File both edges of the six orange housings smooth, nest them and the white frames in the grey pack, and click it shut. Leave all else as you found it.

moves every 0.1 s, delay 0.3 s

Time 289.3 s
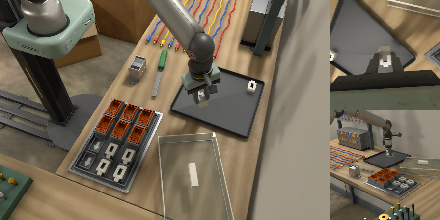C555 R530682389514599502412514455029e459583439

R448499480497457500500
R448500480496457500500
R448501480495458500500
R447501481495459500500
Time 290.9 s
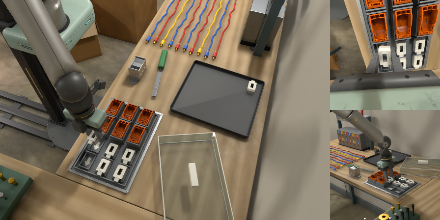C555 R447686356506600499593494463028e405566411

hold
R501508500500499500500
R501517500
R500521500
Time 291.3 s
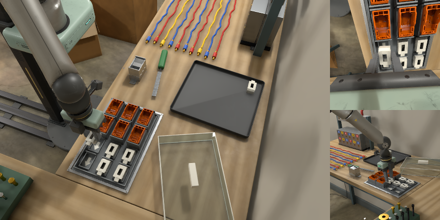C555 R447687356506600498594494465028e405566410

R500520501
R500515501
R500508500500499500500
R499503500
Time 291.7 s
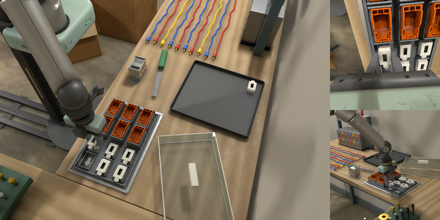C555 R447694356506600499594494466028e406569408

R497501501501500501500
R498502501503500506500
R501503500504500510500
R502503499503500510500
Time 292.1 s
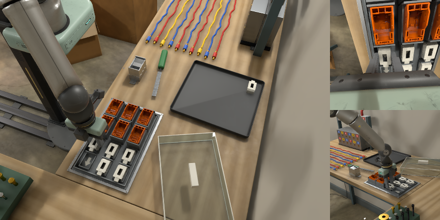C555 R446697356505600499594495466028e407572406

R501503499502500507500
R501502500501500504500
hold
R500500500
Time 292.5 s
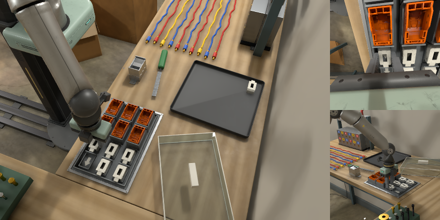C555 R447698356492600504594509467028e414576405

hold
hold
R500500500500500500510
R500500500500500500507
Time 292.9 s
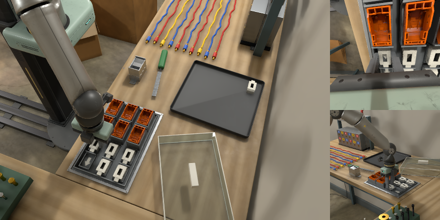C555 R447699356490599504594510467028e415576405

hold
hold
hold
R500493500
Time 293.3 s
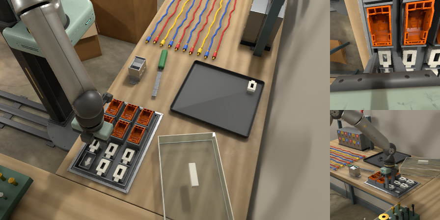C555 R447699356490599504594510467035e415576405

R500484500
R508478504500500499500
R519477509500500498505
R534483516499500497500
R546492522499500497500
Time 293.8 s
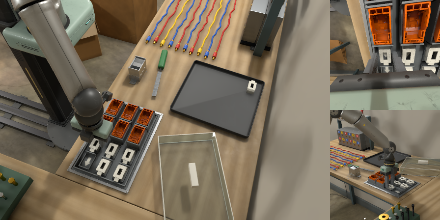C555 R447695356490599504594510467035e414574406

R554496526499500496500
R556498527498500496500e526500514
R555498527498501496500e527502515
R557499527498500495500e526504513
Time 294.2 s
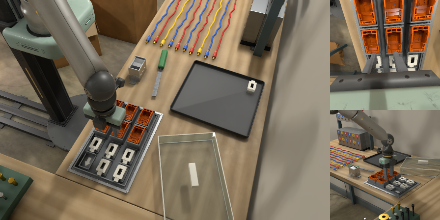C555 R464688364495600503594505467040e420570413

R556499526498500495500
R556500527498500495500
R557501527498500495500
R556501527499500495500
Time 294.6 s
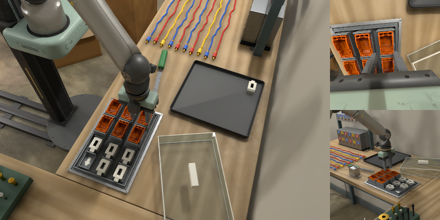C555 R486687375501600500594499466040e430571418

R556500527499500496500
R556501526498500496500
R556502527498500495500
R556502526498500495500
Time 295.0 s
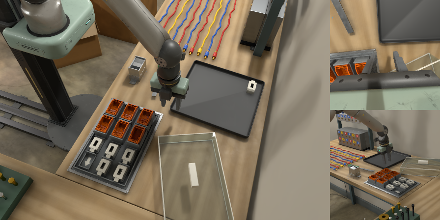C555 R511687388508600498594491466040e441575423

R556503526498500495500
R556504527498500495500
R556504527498500495500
R556504527498500495500
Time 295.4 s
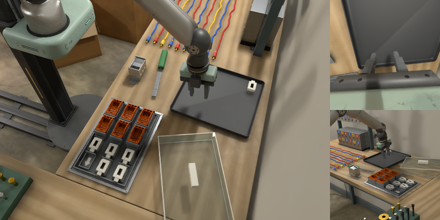C555 R539688401515599495593484467040e457586432

R551504524498500495500
R545504521498500496500
R533503516499500497500
R522502511499500498500
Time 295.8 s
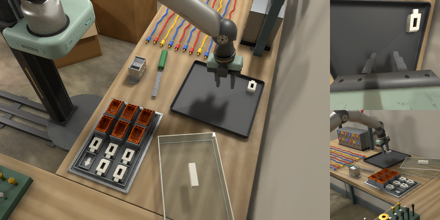C555 R560690412521597493592477467040e467598439

R511500504
hold
R501500499
hold
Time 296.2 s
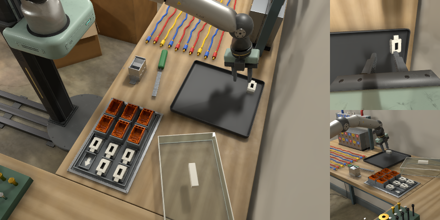C555 R575691420525596491591473467040e475613446

hold
hold
B507500500
B518500500
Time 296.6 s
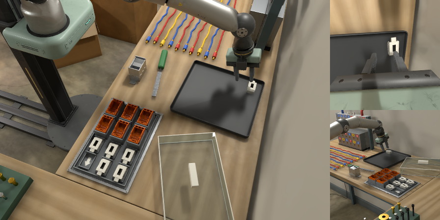C555 R577691420526596490591473468040e476615446

B526500500
B522500500
B510500500
hold
